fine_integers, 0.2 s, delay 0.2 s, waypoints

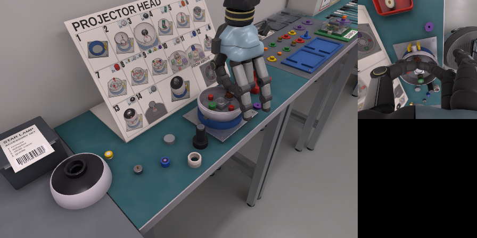R 546 -415 74, 0 0 -100, -93 36 0, 0, tips 0 -12 159, 30 95 176, 0 8 161, -30 96 176. Camera 313 72 439, 49 -57 -66, -78 -62 -4
54637,-41480,7418,17689,-25898,-2,0,0,-1168,15852,3034,9503,17609,0,770,16062,-3034,9647,17562

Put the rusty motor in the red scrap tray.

54609,-41458,8115,17514,-25977,16,51,0,873,14275,3034,9453,17626,0,-2316,13476,-3034,9488,17656
